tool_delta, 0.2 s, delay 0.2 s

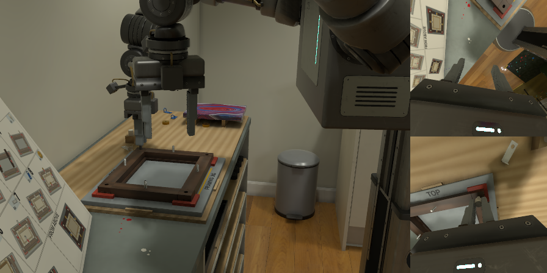R -168 400 1159, 0 100 0, 20 0 98, 14. L -58 235 737, 0 100 0, 97 0 22, 62. Base. Camera 472, 0 32 95, 100 -1 0

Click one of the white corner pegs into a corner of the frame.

R500500508500500500486 L500500500
